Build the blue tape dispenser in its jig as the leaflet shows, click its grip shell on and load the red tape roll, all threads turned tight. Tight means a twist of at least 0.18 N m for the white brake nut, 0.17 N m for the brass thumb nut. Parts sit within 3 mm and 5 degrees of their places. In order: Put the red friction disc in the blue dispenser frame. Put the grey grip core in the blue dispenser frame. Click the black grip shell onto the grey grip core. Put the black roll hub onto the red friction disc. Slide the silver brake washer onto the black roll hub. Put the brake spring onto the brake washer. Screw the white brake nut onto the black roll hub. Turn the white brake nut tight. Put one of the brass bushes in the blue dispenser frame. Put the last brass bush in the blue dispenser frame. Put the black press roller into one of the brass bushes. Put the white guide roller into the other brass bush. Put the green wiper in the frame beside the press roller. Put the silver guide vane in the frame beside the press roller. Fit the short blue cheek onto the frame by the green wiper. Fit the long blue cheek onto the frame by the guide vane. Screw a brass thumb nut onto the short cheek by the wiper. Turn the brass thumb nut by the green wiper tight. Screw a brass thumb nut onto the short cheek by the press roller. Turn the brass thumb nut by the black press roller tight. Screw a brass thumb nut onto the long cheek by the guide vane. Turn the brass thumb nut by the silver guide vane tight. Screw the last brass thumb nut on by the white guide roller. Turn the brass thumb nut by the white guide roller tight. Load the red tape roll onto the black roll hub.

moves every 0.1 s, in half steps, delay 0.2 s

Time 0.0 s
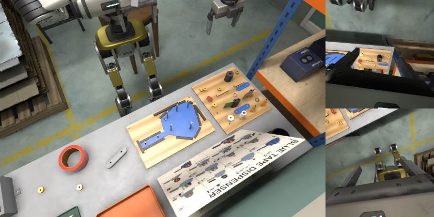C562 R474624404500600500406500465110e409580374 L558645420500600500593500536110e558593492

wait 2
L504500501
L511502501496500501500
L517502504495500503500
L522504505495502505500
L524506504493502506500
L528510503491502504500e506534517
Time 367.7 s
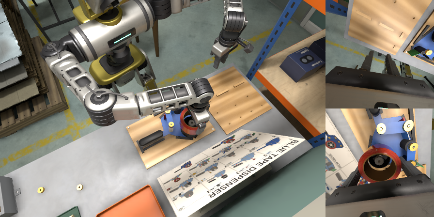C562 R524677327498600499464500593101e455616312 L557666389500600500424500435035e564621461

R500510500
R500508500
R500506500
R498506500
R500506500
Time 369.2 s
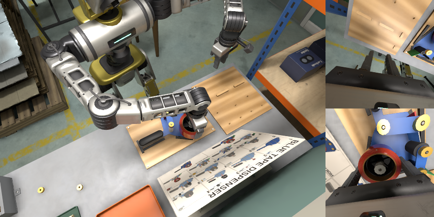C562 R524689327498600499464500593101e455622312 L557666389500600500424500435035e564621461

hold
R500500500498500500510
hold
R500500500500500500500
R500500500
R500496500
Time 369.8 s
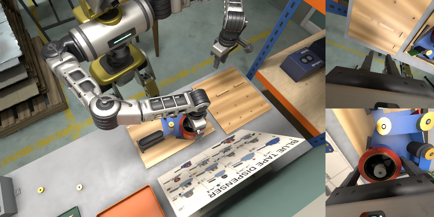C562 R524690327498600499464500593110e456623312 L557666389500600500424500435035e564621461

R500478500e498478500
R500454500e498468500
R500424500
R493402498
R468404489
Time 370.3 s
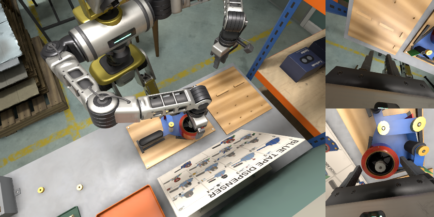C562 R524683327498600499464500593110e455619312 L557666389500600500424500435035e564621461

R441422480
R414456470
R396486464
R391498461502500500500
R389502462
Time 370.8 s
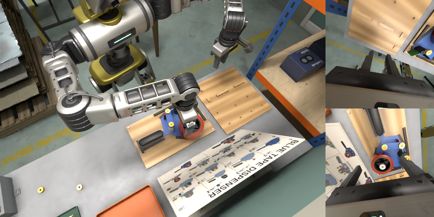C562 R506663321499600499464501593110e437607302 L557666389500600500424500435035e564621461

R389502462
R389502460
R389502460e382508489
R389502462502500500500e378508500
R392502463
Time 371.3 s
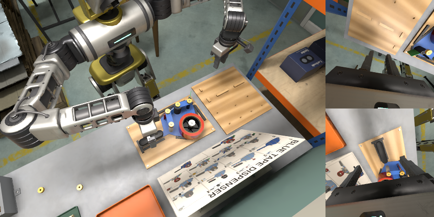C562 R475663310500600499464501593110e405609295 L557666389500600500424500435035e564621461

R398504464
R423510472
R450514482
R475512492
hold
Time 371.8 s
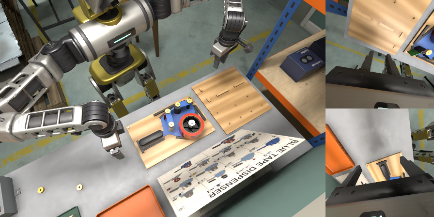C562 R452665302500600500464500593110e380613298 L557666389500600500424500435035e564621461

R500500500
hold
hold
hold
hold
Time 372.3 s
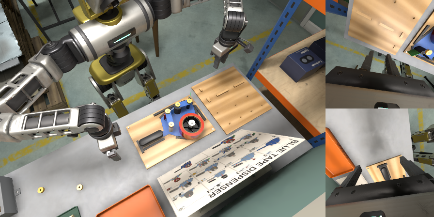C562 R451665302500600500464500593110e379614299 L557666389500600500424500435035e564621461

hold
hold
hold
hold
hold
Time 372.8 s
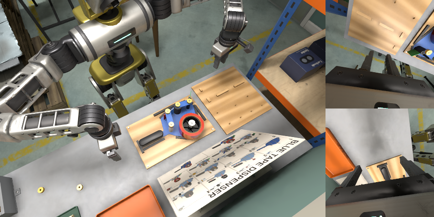C562 R451665302500600500464500593110e379614299 L557666389500600500424500435035e564621461

done
